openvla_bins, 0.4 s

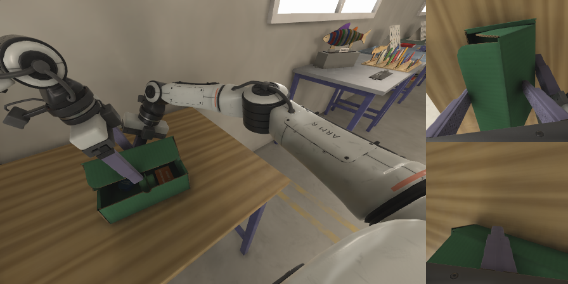R -280 61 564, -49 78 39, 75 14 65, 0. L -211 52 420, 15 63 76, -48 -63 61, 98. Base. Camera 461, 0 -78 -63

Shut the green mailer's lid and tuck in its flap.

128 128 128 128 128 128 0 127 135 137 160 116 143 165 128 128 128
